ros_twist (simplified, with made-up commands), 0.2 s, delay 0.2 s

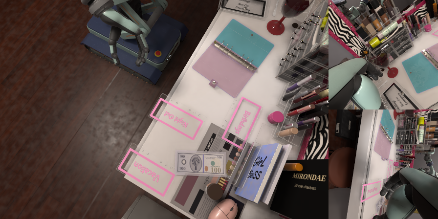R 419 -508 148, 34 -69 -64, 81 56 -17, 43, tips 15 18 124, 21 75 126, 4 76 125, -12 76 122. L 566 -34 203, 0 0 -100, -100 0 0, 96, tips 15 12 123, 21 -106 124, 4 -106 125, -13 -107 122. Camera 647 -707 665, -12 23 -96, 87 50 1

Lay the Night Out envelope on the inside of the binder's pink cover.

right_twist: {linear: {x: 0.032, y: -0.031, z: -0.056}, angular: {x: -0.82, y: -0.09, z: 0.59}}
right_gripper: {position: 0.028}
right_thumb: {thumb_x: 0.000, thumb_y: 0.002, thumb_z: 0.000}
right_index: {index_x: 0.000, index_y: -0.012, index_z: 0.000}
right_middle: {middle_x: 0.000, middle_y: -0.012, middle_z: 0.000}
right_ring: {ring_x: 0.000, ring_y: -0.012, ring_z: 0.000}
left_twist: {linear: {x: 0.000, y: 0.000, z: 0.000}, angular: {x: 0.00, y: 0.00, z: 0.00}}
left_gripper: {position: 0.096}
left_thumb: {thumb_x: 0.000, thumb_y: 0.000, thumb_z: 0.000}
left_index: {index_x: 0.000, index_y: 0.000, index_z: 0.000}
left_middle: {middle_x: 0.000, middle_y: 0.000, middle_z: 0.000}
left_ring: {ring_x: 0.000, ring_y: 0.000, ring_z: 0.000}
